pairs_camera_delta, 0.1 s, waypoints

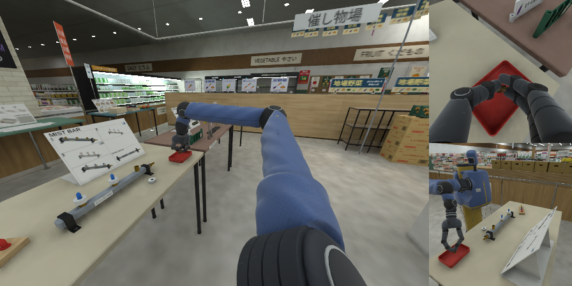R -243 45 1008, -24 54 81, 92 -14 37, 0, tips 0 -10 176, 15 5 176, -15 17 178. Camera 467, 0 -93 -36

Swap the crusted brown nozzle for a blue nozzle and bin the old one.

position x=+1 y=+18 z=+7 rotation rx=-0.1 ry=-0.2 rz=+0.5 thumb thumb_x=+0 thumb_y=+5 thumb_z=-2 index index_x=+0 index_y=+0 index_z=+0 middle middle_x=+0 middle_y=-9 middle_z=-4
